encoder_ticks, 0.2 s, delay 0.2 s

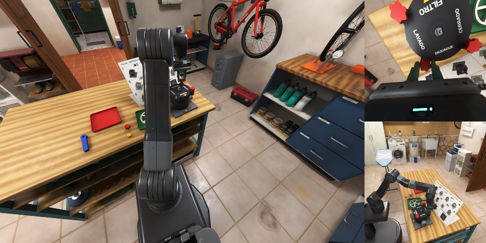R joints 22 46 48 0 86 -17, 621 -300 162, 0 0 -100, 9 100 0, 30. Torso joints 386. Base. Camera -94 -30 586, 62 -24 -74, -36 -93 0
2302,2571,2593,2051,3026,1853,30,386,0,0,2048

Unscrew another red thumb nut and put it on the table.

2302,2569,2597,2049,3022,1264,0,386,0,0,2048
